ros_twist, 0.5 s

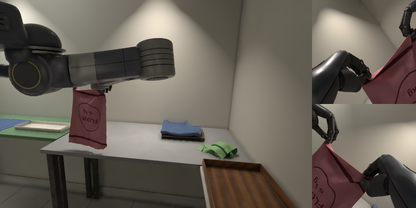R 458 -57 1133, 52 41 -74, 59 46 67, 0, tips 14 50 120, 17 59 125, 4 54 124, -13 52 121, -28 54 109. L 464 145 1142, 57 -35 -74, -63 39 -67, 0, tips 13 -54 118, 25 -50 123, 4 -59 126, -13 -51 122, -27 -53 109. Base. Camera -200 -678 1259, 88 42 -21, 44 -90 2

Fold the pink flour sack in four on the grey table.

right_twist: {linear: {x: -0.029, y: 0.020, z: -0.002}, angular: {x: 0.00, y: 0.00, z: -0.10}}
right_gripper: {position: 0.000}
right_thumb: {thumb_x: 0.000, thumb_y: 0.000, thumb_z: 0.000}
right_index: {index_x: 0.000, index_y: 0.000, index_z: 0.000}
right_middle: {middle_x: 0.000, middle_y: 0.000, middle_z: 0.000}
right_ring: {ring_x: 0.000, ring_y: 0.000, ring_z: 0.000}
right_little: {little_x: 0.000, little_y: 0.000, little_z: 0.000}
left_twist: {linear: {x: -0.011, y: 0.021, z: -0.006}, angular: {x: 0.00, y: 0.00, z: -0.06}}
left_gripper: {position: 0.000}
left_thumb: {thumb_x: 0.000, thumb_y: 0.000, thumb_z: 0.000}
left_index: {index_x: 0.000, index_y: 0.000, index_z: 0.000}
left_middle: {middle_x: 0.000, middle_y: 0.000, middle_z: 0.000}
left_ring: {ring_x: 0.000, ring_y: 0.000, ring_z: 0.000}
left_little: {little_x: 0.000, little_y: 0.000, little_z: 0.000}
cmd_vel: {linear: {x: 0.000, y: 0.000}, angular: {z: 0.000}}
